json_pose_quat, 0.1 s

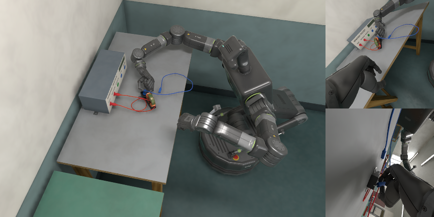R 669 -96 853, 52 75 -42, -84 54 -7, 0, tips 9 37 104, 19 55 107, 6 45 62, -10 43 56, -22 42 51. L 521 236 941, -9 -6 -99, -54 84 0, 12, tips 15 -28 124, 15 -66 126, 6 -44 74, -10 -40 66, -21 -39 60. Base. Camera 825 853 2056, -16 -55 -82, -96 26 1
{"right": {"position": [0.669, -0.096, 0.853], "rotation": [0.489, -0.421, 0.728, 0.231], "gripper": 0.000, "thumb": [0.009, 0.037, 0.104], "index": [0.019, 0.055, 0.107], "middle": [0.006, 0.045, 0.062], "ring": [-0.010, 0.043, 0.056], "little": [-0.022, 0.042, 0.051]}, "left": {"position": [0.521, 0.236, 0.941], "rotation": [0.051, 0.279, -0.959, 0.016], "gripper": 0.012, "thumb": [0.015, -0.028, 0.124], "index": [0.015, -0.066, 0.126], "middle": [0.006, -0.044, 0.074], "ring": [-0.010, -0.040, 0.066], "little": [-0.021, -0.039, 0.060]}, "base": [0.000, 0.000, 0.000]}

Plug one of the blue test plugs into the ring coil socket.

{"right": {"position": [0.668, -0.095, 0.850], "rotation": [0.489, -0.421, 0.727, 0.233], "thumb": [0.020, 0.053, 0.095], "index": [0.023, 0.038, 0.096], "middle": [0.007, 0.045, 0.062], "little": [-0.022, 0.042, 0.050]}, "left": {"position": [0.519, 0.237, 0.942], "rotation": [0.050, 0.279, -0.959, 0.017], "little": [-0.021, -0.040, 0.059]}}
